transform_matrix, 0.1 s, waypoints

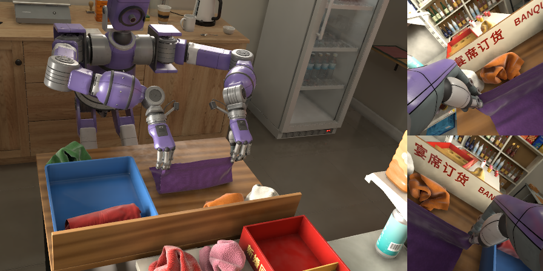R 609 37 117, 12 5 -99, 99 -1 12, 0, tips 14 43 125, 20 51 126, 4 50 126, -12 47 122. L 612 287 115, 12 -5 -99, -99 1 -12, 0, tips 16 -42 126, 23 -53 127, 4 -46 125, -13 -47 122. Base. Camera 1634 -404 927, -75 41 -52, 39 91 16
right matrix: 0.007 0.993 0.119 0.609 0.999 -0.014 0.052 0.037 0.053 0.118 -0.992 0.117; gripper: 0.000; thumb: 0.014 0.043 0.125; index: 0.020 0.051 0.126; middle: 0.004 0.050 0.126; ring: -0.012 0.047 0.122
left matrix: -0.014 -0.993 0.116 0.612 -0.999 0.008 -0.053 0.287 0.052 -0.116 -0.992 0.115; gripper: 0.000; thumb: 0.016 -0.042 0.126; index: 0.023 -0.053 0.127; middle: 0.004 -0.046 0.125; ring: -0.013 -0.047 0.122
base: 0.000 0.000 0.000

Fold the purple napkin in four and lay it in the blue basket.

right matrix: 0.008 0.995 0.099 0.593 0.999 -0.013 0.047 0.036 0.048 0.098 -0.994 0.115; thumb: 0.017 0.062 0.117; index: 0.020 0.039 0.121; middle: 0.004 0.045 0.123
left matrix: -0.015 -0.995 0.099 0.597 -0.998 0.009 -0.055 0.287 0.053 -0.100 -0.994 0.114; thumb: 0.017 -0.065 0.117; index: 0.020 -0.038 0.120; middle: 0.005 -0.041 0.122
base: 0.000 -0.001 0.000
